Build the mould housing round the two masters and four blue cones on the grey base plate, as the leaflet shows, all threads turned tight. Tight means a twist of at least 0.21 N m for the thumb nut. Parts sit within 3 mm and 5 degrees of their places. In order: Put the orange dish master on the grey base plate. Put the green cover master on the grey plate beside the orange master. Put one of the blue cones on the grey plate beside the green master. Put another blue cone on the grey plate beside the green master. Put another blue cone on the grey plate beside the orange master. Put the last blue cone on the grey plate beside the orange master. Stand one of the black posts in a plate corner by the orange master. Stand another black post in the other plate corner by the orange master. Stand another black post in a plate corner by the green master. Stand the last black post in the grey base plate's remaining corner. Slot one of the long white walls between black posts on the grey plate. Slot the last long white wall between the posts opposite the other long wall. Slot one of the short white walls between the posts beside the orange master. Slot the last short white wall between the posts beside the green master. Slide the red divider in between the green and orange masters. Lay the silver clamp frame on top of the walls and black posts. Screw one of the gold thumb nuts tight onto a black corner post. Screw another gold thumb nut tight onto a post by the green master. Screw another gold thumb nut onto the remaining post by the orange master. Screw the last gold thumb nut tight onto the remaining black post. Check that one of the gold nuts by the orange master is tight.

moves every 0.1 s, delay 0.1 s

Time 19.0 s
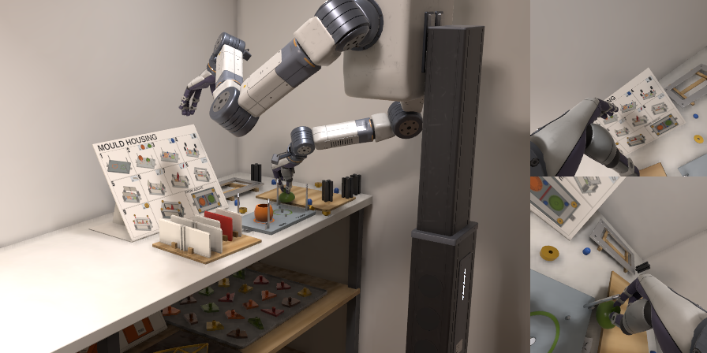C513 R516638808515597521436493577000t515536624i516557625m506544567r490541559l479540553e608577778 L455571764500600500582500442096t515512623i521394624m504394625r487393622l472396602e481556673

R517471473495500504500m500500497r500501498
R521485460491500506500e530500495
R507495453489499507500m500501498r500501499l500501499
R488500455489499507500
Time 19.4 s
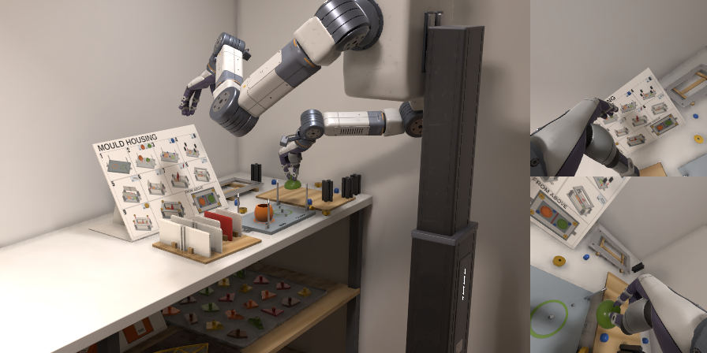C513 R523628795508599512436496577000t515536624i516558625m506544564r490542557l478541552e618577777 L455571763500600500582500442096t515512623i521394624m504394625r487393622l472396602e481556673

R476512462491500506500
R475522473493500504500
R483527485
R493524495
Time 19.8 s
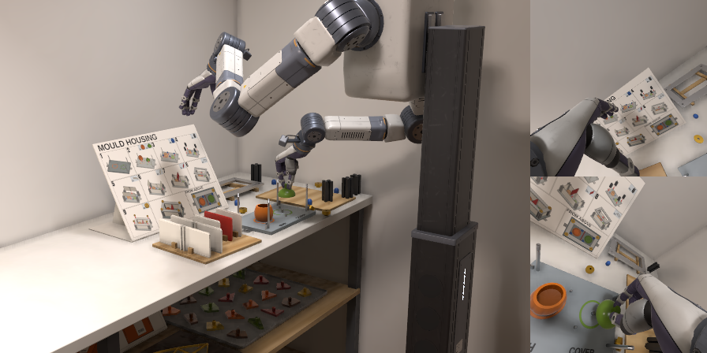C513 R513634781501600500436500577001t515536624i516558625m506545563r490542556l478542551e612581769 L455571763500600500582500442096t515512623i521394624m504394625r487393622l472396602e481556673

R500515499500500501500
R501506500
hold
hold
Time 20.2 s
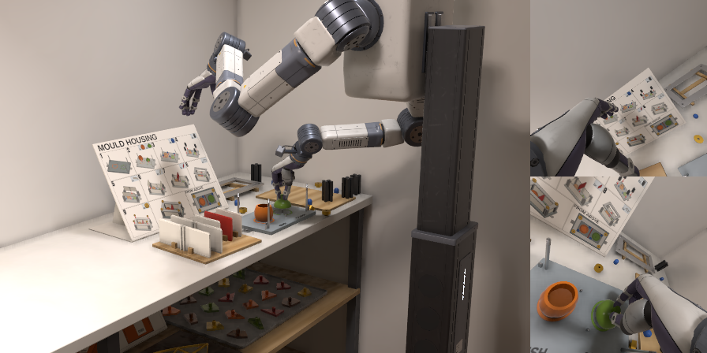C513 R513639780500600500436500577001t515536624i516558625m506545563r490542556l478542551e612581768 L455571764500600500582500442096t515512623i521394624m504394625r487393622l472396602e481556673

hold
hold
R500500500501500500500
R500501499504500501500
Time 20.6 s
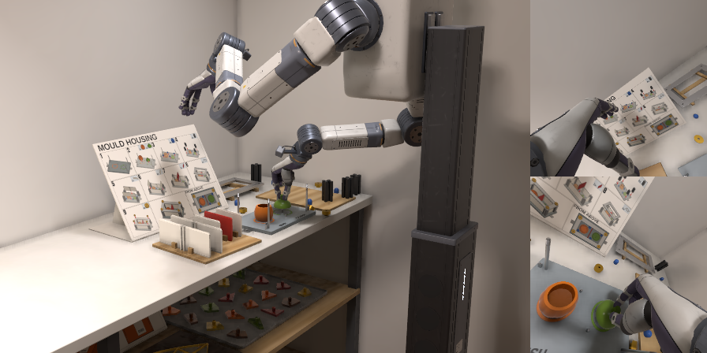C513 R513639780500600500436500577001t515536624i516558625m506545563r490542556l478542551e612581768 L455571763500600500582500442096t515512623i521394624m504394625r487393622l472396602e481556673

R500502499505500501500
R500504499
R500505499
R500506499
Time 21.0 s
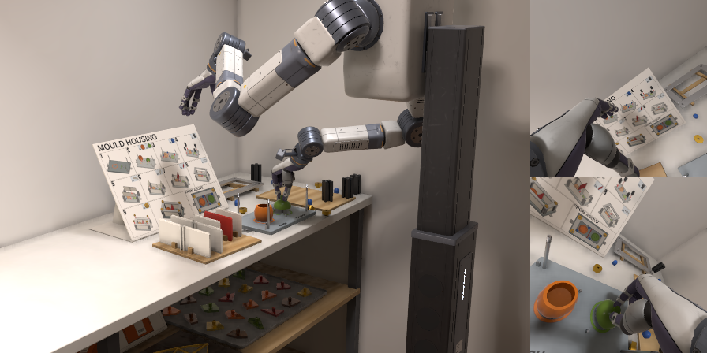C513 R513640780499600505436495577001t515536624i516558625m506545563r490542556l478542551e612582766 L455571763500600500582500442096t515512623i521394624m504394625r487393622l472396602e481556673

R500506500e499499502
R500506501t504518494r499501500
R500506501
R500505500
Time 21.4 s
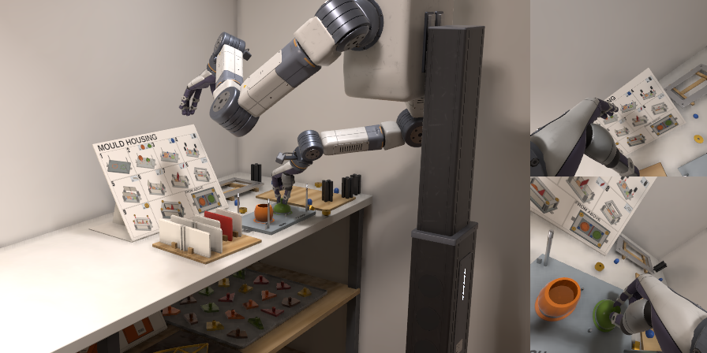C513 R513643780499600505436496577001t515536624i516558625m506545563r490543556l478542551e611582767 L455571763500600500582500442096t515512623i521394624m504394625r487393622l472396602e481556673

R500504500
R500502500
hold
hold
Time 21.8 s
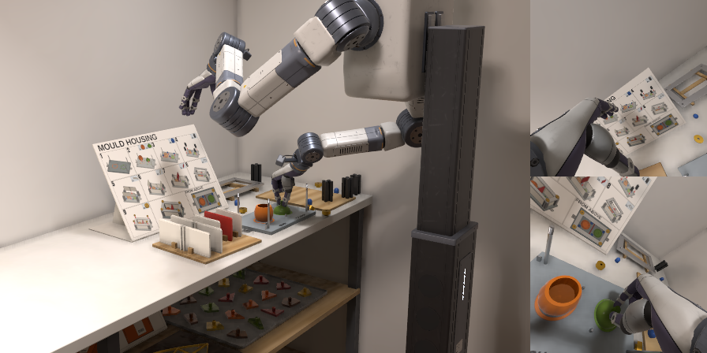C513 R513644780499600505436496577000t516536624i516558625m506545563r489543556l478542551e611582766 L455571763500600500582500442096t515512623i521394624m504394625r487393622l472396602e481556673

Rt501509497i501491497
R500500500t500499500i500499500
Rt500498500i500502500
Rt500496500i500504500
Rt500494500i499506500m500500502r500499502l500499501
Ri499506500m500500504r500500504l501497503
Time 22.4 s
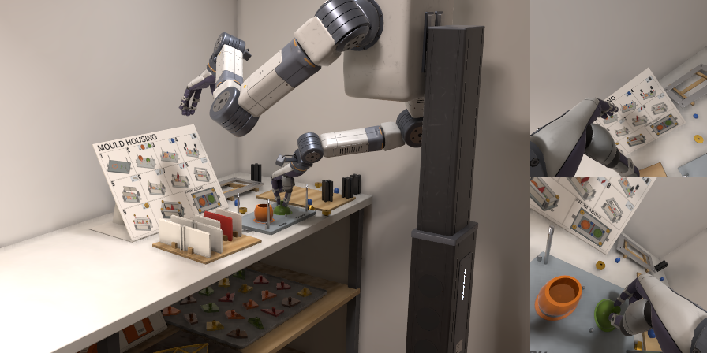C513 R513644780499600505436496577007t515532624i516562626m506545563r489543556l478542551e611582766 L455571763500600500582500442096t515512623i521394624m504394625r487393622l472396602e481556673

Ri499503500m500500505r500499505l500499504
R500497500t500499500m500497506r500499503l501499503
R500487500m500499506r501497504l500501504
R501475501t500495500i500504500r501498504l501499504
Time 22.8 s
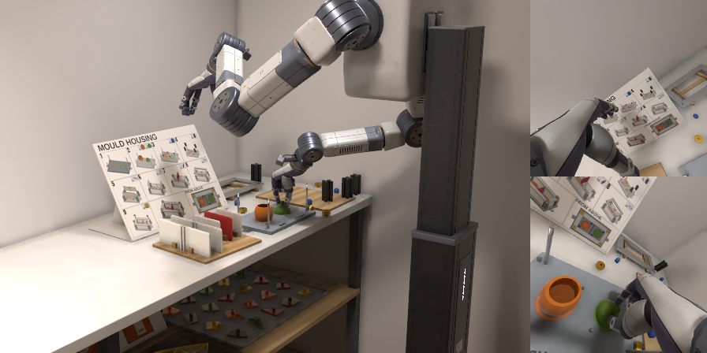C513 R513642780499600505436496577011t515529624i515566626m507543570r490541561l478540555e612582767 L455571763500600500582500442096t515512623i521394624m504394625r487393622l472396602e481556673

R506465507500501500500m500501504l501499504
R512463514500503499500r500500502
R523471526501508497500r500500502e514491516
R533483537501513495500
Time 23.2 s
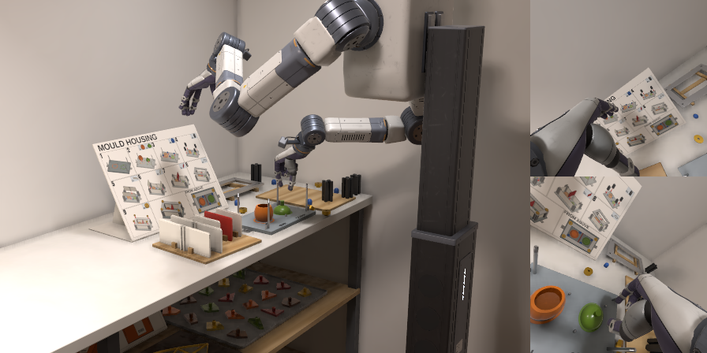C513 R518628786501600506440496580018t515524624i515569626m507544574r490540565l479539559e616579771 L455571763500600500582500442096t515512623i521394624m504394625r487393622l472396602e481556673

R537495543500515494500
R536504541500514494500
R528517533500510495500
R519529521500506497500
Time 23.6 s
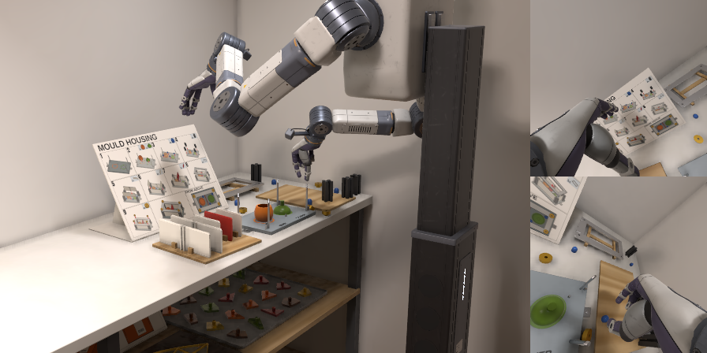C513 R533630803510599505456500590018t515524624i515570626m507544574r491540566l479539559e623576775 L455571764500600500582500442096t515512623i521394624m504394625r487393622l472396602e481556673

R509531510e501501498
R503525503e498502498
R500515500501500500500e497502498
hold
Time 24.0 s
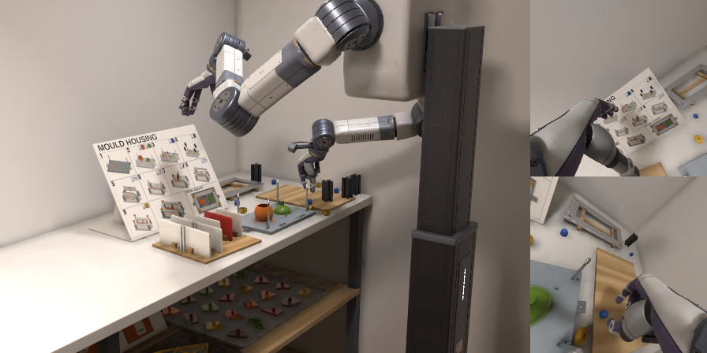C513 R535640805511599505458500591018t515524624i515570626m507544574r491540566l479539559e623577774 L455571763500600500582500442096t515512623i521394624m504394625r487393622l472396602e481556673

hold
hold
R501510501
R501521502
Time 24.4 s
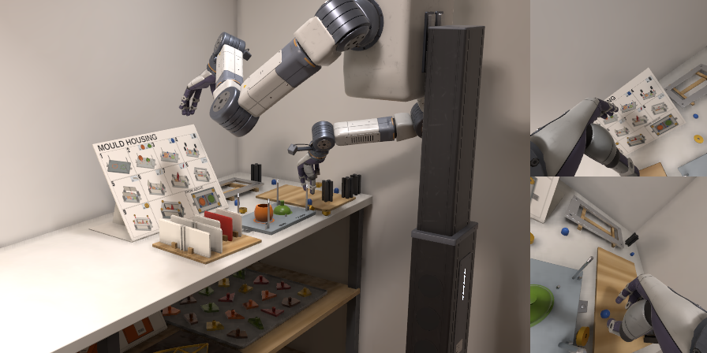C513 R535641805511599505458500591018t515524624i515570626m507544574r491540566l479539559e622577774 L455571763500600500582500442096t515512623i521394624m504394625r487393622l472396602e481556673

R502524501
R502520501t500506500i500494500
R501512500
R501505500i500494500
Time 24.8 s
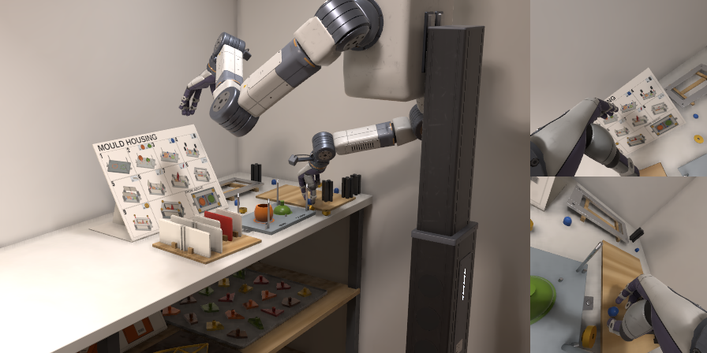C513 R536650806511599505458500591012t515528624i515566626m507544574r491540566l479539559e621578772 L455571763500600500582500442096t515512623i521394624m504394625r487393622l472396602e481556673

R500501500t500505500i501493500
Rt500504500i501494500
Rt500504500i501493500
Rt500501500i500496499
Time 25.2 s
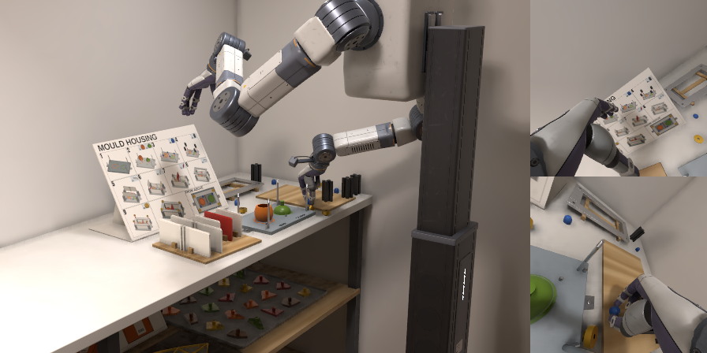C513 R536650806511599505458500591006t515531625i516562627m507544574r491540566l479539559e621578772 L455571763500600500582500442096t515512623i521394624m504394625r487393622l472396602e481556673

Rt500506498i501491497m500500499r499500499
Rt501511496i502487495m500500497r500500497l500500498
Rt501514495i502486495l501500497
Ri502488496m500500497r500500497
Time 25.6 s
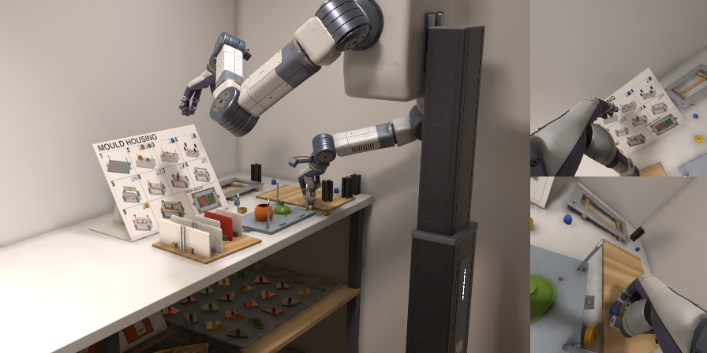C513 R536650806511599505458500591005t515531624i516559625m507544572r490540564l479539558e621578772 L455571763500600500582500442096t515512623i521394624m504394625r487393622l472396602e481556673

Rt501514496i502487496m500500497r500500497l501501497
Rm500500497r500500497
R500498500m500500497r500500497l500500498
R500486500m500500497r500500497l500500498
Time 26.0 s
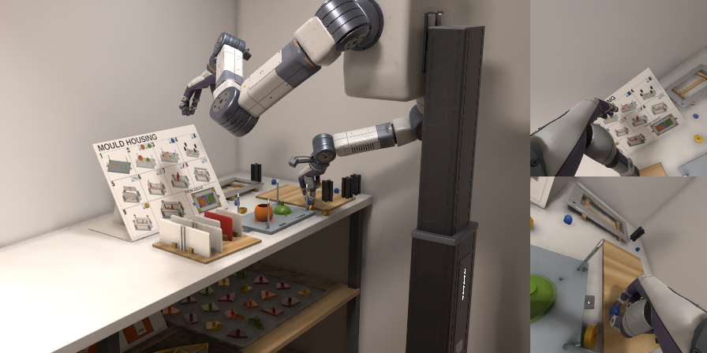C513 R536650805511599505458500591005t515532624i516559626m507544568r491540561l479540555e621578772 L455571763500600500582500442096t515512623i521394624m504394625r487393622l472396602e481556673

R500472500
R498459497m500500497r500501497l500501498e506494510
R496454492e504494511
R492457486500494500500m500500497
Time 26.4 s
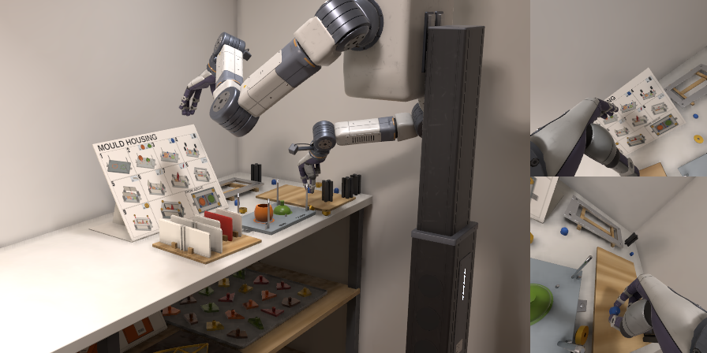C513 R535635804510599505458499591005t515532624i516559626m507544565r491540558l479540552e624576775 L455571763500600500582500442096t515512623i521394624m504394625r487393622l472396602e481556673

R487465479500485499500m500501498r499501499l500501499
R484475472500475499500
R482484468500468500500
R480493464499465500500r500502499l500501499
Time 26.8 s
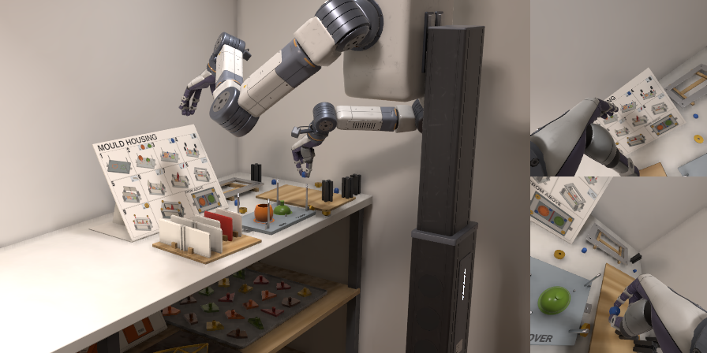C513 R529623793509599509431499573005t515532624i516559626m507545563r490541557l478541551e625573780 L455571763500600500582500442096t515512623i521394624m504394625r487393622l472396602e481556673

R478498461499464500500
R478503461500464500500
R479508463500465500500e490491515
R483515469499470500500e488494512
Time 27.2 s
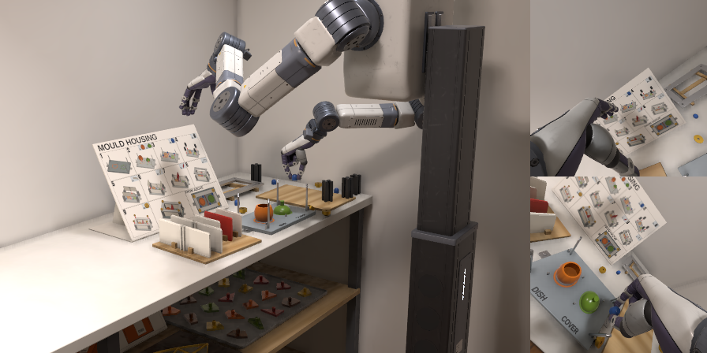C513 R520624778504599513405500530005t515532624i516559626m507545563r490543556l478542551e622571785 L455571763500600500582500442096t515512623i521394624m504394625r487393622l472396602e481556673

R486523476499477500500e488499506
R490534483499487501500e490506495
R493540489
R498539494
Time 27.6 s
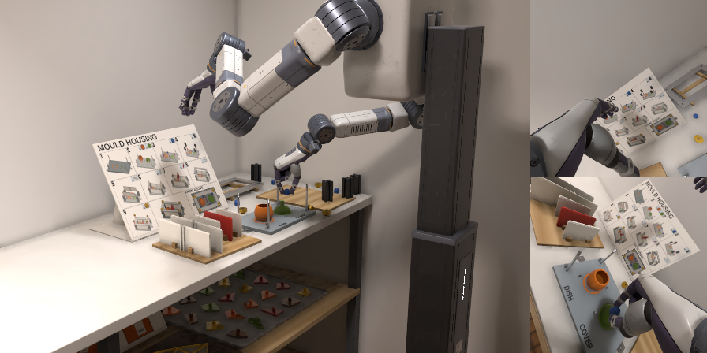C513 R515636770501599512400500509005t515532624i516559626m507545563r490543556l478542551e617572784 L455571764500600500582500442096t515512623i521394624m504394625r487393622l472396602e481556673

R500531498
R500517500
R500506500
hold
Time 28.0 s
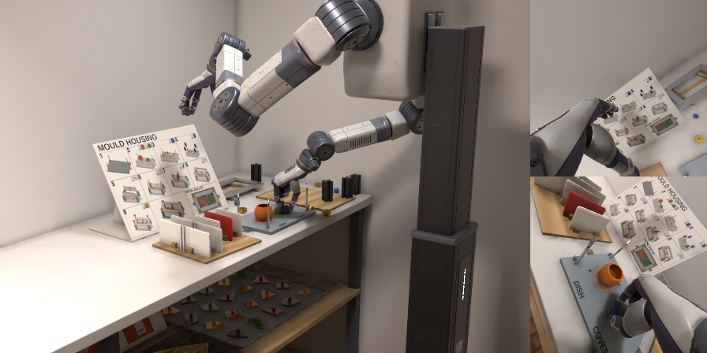C513 R515645769501599512400500509005t515532624i516559626m507545563r490543556l478542551e616574781 L455571763500600500582500442096t515512623i521394624m504394625r487393622l472396602e481556673

R500500500
hold
R500501499
R500502499500500499500
R500503500
R500504500
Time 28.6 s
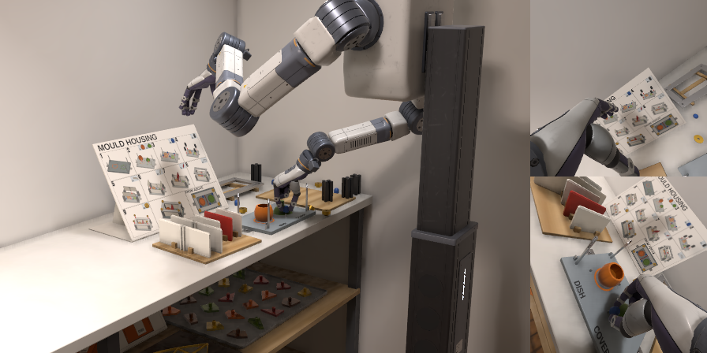C513 R515645769502599512400500509005t515532624i516559626m507545563r490543556l478542551e616575780 L455571763500600500582500442096t515512623i521394624m504394625r487393622l472396602e481556673

R501506500
R500506500
R500506500
R500505500
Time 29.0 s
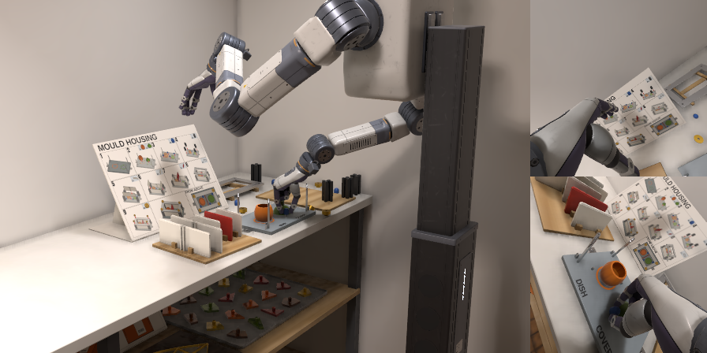C513 R515648769502599512400501509005t515532624i516559626m507545563r490543556l478542551e616575779 L455571763500600500582500442096t515512623i521394624m504394625r487393622l472396602e481556673

R500504500
hold
R500500500
hold
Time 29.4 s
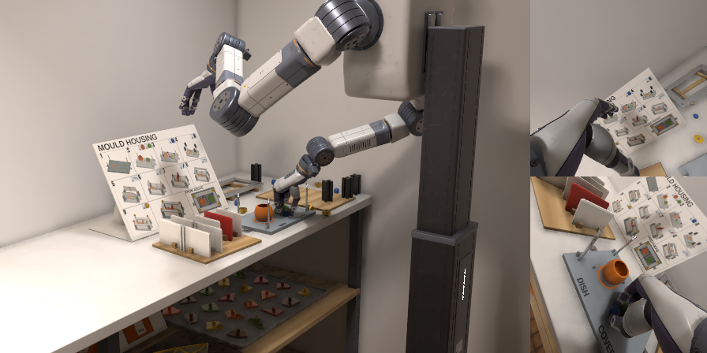C513 R515649769502599512400501509005t515532624i516559626m507545563r490543556l478542551e616575779 L455571763500600500582500442096t515512623i521394624m504394625r487393622l472396602e481556673

Rt502510497i502490497
Rt501504499i501497499
R500499500t500499500i500501500
Rt499497500i499503500
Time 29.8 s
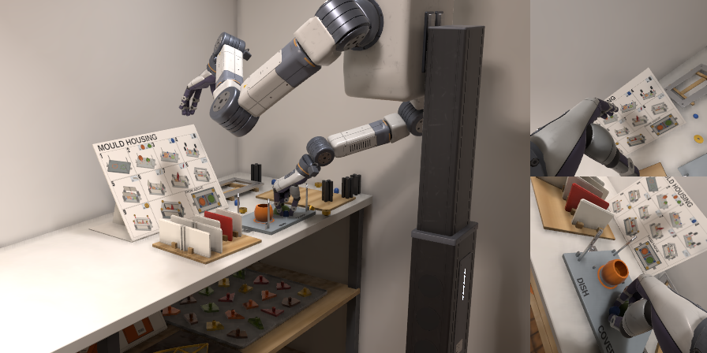C513 R515649769502599512400501509007t515531624i516560626m507545563r490543556l478542551e616575779 L455571763500600500582500442096t515512623i521394624m504394625r487393622l472396602e481556673

Rt500495500i499505500
Rt500493500i499508499m500498503r500500503l500498504
Rt500496500i500506499m500499504r500499504l500499503
Rt500499500m499499508r500498507l501498506
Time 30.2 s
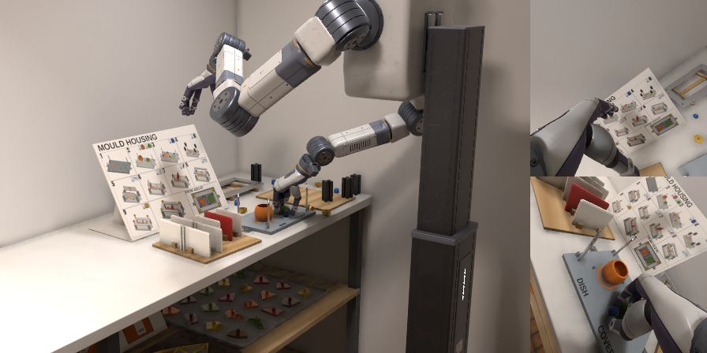C513 R515649769502599512400501509016t515525624i515567625m507544565r490542558l478541553e616575779 L455571763500600500582500442096t515512623i521394624m504394625r487393622l472396602e481556673

R500498500i500501500r500499504l500499503
R500485500i500499500m500500503r500501504l500500503
R500471501t500501500m500500502r500500502l500500502
R501458503m500500502r500500502
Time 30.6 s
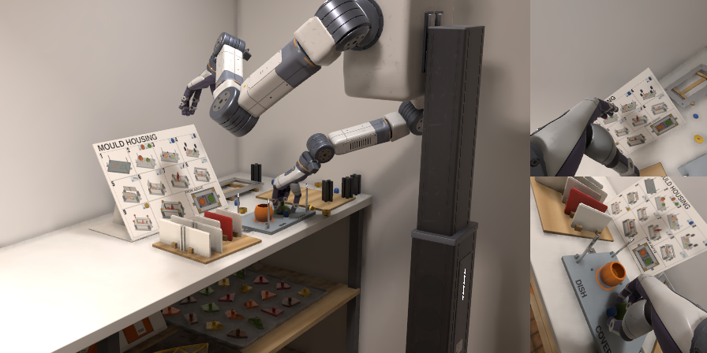C513 R515643769502599512400500509015t515526624i515568625m506543571r490542564l478540557e617574781 L455571763500600500582500442096t515512623i521394624m504394625r487393622l472396602e481556673

R504452506501501500500t500498500i500502500
R509453516502505499500m500500502r500499501l500500501e509485519
R515460527502512497500m500500502r500499501
R521472542504521495500
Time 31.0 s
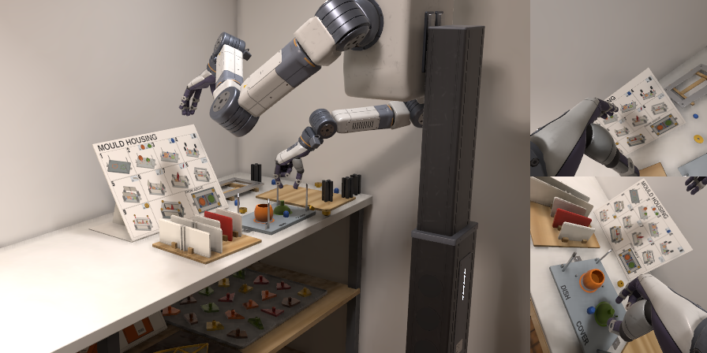C513 R519624776504599514401501517017t515524624i515570625m506543573r490541565l478540559e621569788 L455571763500600500582500442096t515512623i521394624m504394625r487393622l472396602e481556673

R526485552506528494500r500500501
R529494558507530494500r500500501l501499501
R531499560507530494500
R532501560507529493500e504494506
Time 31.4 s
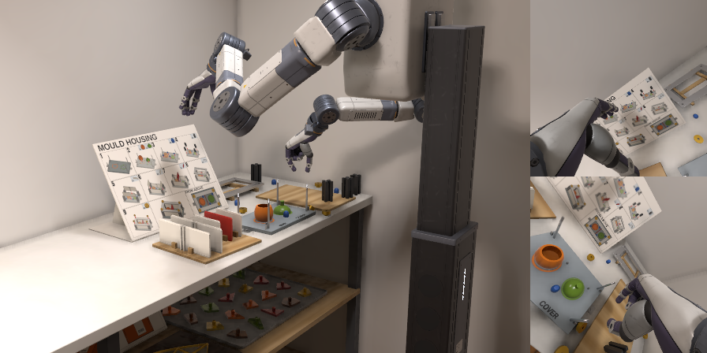C513 R531619798518597518416505555018t515524624i515570625m506543574r490540566l479539560e625567789 L455571763500600500582500442096t515512623i521394624m504394625r487393622l472396602e481556673

R531501561507529493500
R530501561507529494500
R530502561507529494500
R531504560507529493500
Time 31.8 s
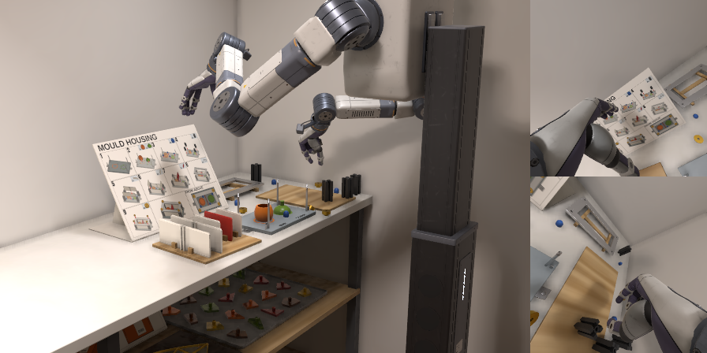C513 R544620823534593516446505584018t515524624i515570625m506543574r490540566l479539560e625565791 L455571763500600500582500442096t515512623i521394624m504394625r487393622l472396602e481556673

R530507559507529493500
R525517550506525494500e480502503
R519528537505519496500
R512539524503511498500
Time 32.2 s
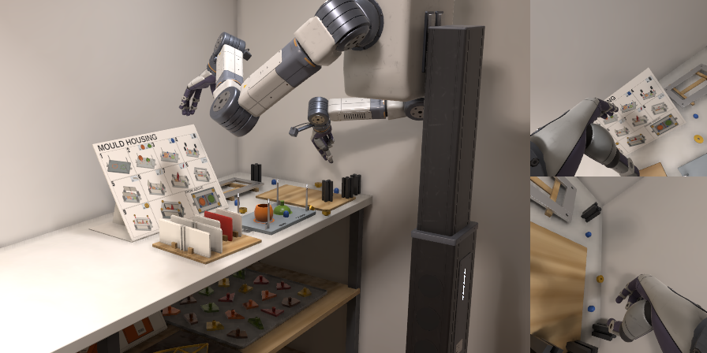C513 R555626844545589509480501598018t515524624i515570625m506543574r490540566l479539560e617566792 L455571764500600500582500442096t515512623i521394624m504394625r487393622l472396602e481556673

R507544513
R503541505
R501533501
R499519499
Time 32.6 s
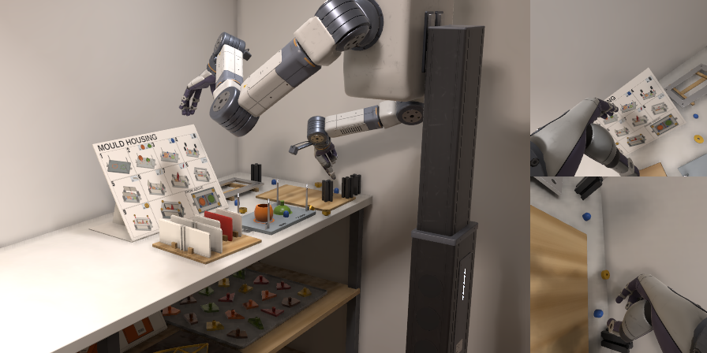C513 R557642847546588507483500599018t515524624i515570625m506543574r490540566l479539560e611569789 L455571763500600500582500442096t515512623i521394624m504394625r487393622l472396602e481556673

R500507499
hold
hold
R505509501
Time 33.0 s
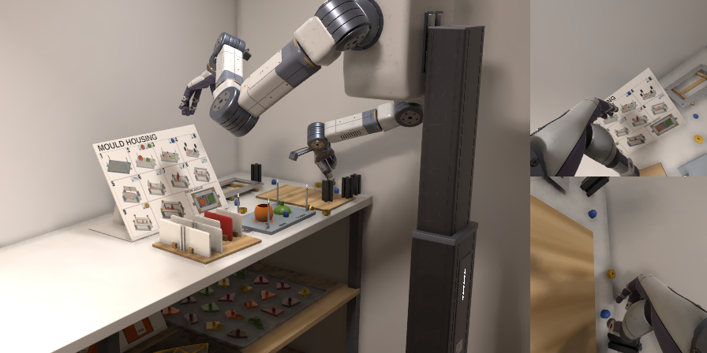C513 R557643847546588508483500599018t515524624i515570625m506543574r490540566l479539560e611570788 L455571763500600500582500442096t515512623i521394624m504394625r487393622l472396602e481556673

R510519501
R511522501
R509518501t500505500i500496500
R506511501
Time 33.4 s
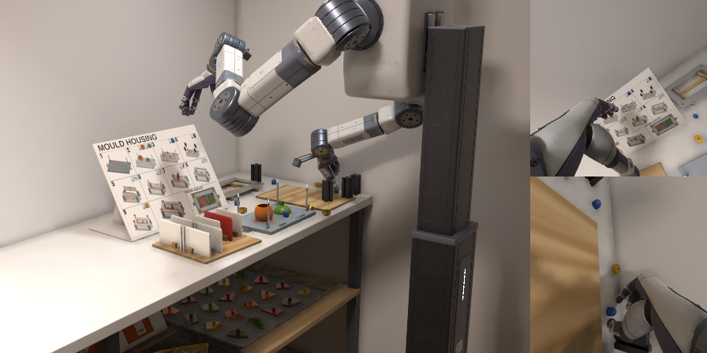C513 R561651848546588508483500599017t515524624i515570625m506543574r490540566l479539560e611571787 L455571764500600500582500442096t515512623i521394624m504394625r487393622l472396602e481556673

R503506500i500496500
Rt500504500i500496500
Rt500504500i500496500
Ri500496500
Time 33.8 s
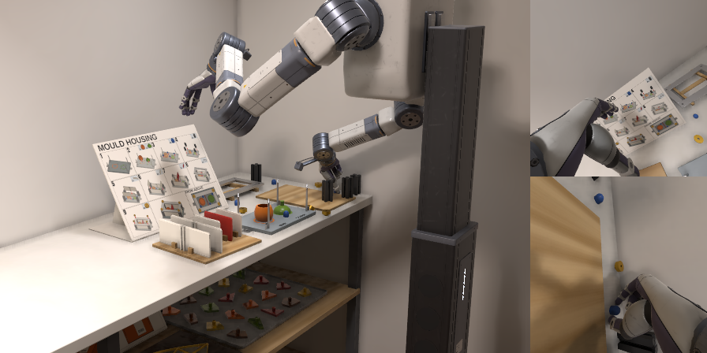C513 R562652848546588508483500599009t515530624i516565625m506543574r490540566l479539560e611571786 L455571763500600500582500442096t515512623i521394624m504394625r487393622l472396602e481556673

Rt500504500i500495500
Rt500504500i500495500
Rt500502500i500497500
Rt501504498i501495498r500500499
